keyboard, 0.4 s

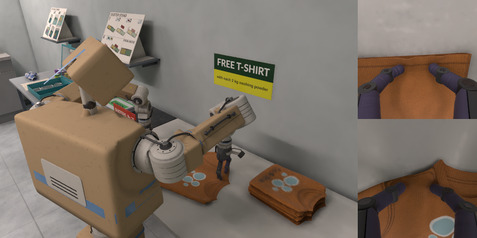R 160 762 990, 0 100 0, -55 0 -84, 38, tips 0 -27 146, 0 28 146. L -198 762 1228, 0 100 0, 55 0 83, 38, tips 0 26 146, 0 -28 147. Base. Camera 1579, -2 44 90, 100 5 0

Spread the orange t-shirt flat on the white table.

R> x11 thumb 0 3 0 index 0 -2 0 L> x14 thumb 0 -5 0 index 0 3 0
